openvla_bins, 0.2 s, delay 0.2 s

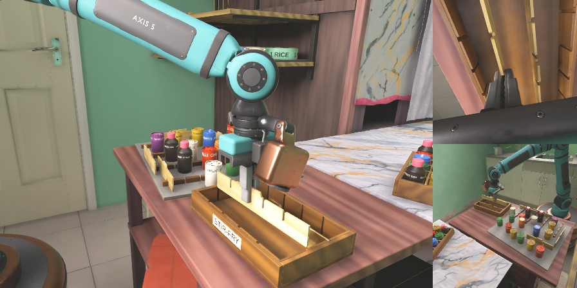R 63 97 595, 0 96 28, 86 -15 50, 3. Camera 347, 2 -95 -31

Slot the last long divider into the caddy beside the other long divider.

128 130 128 130 128 128 0
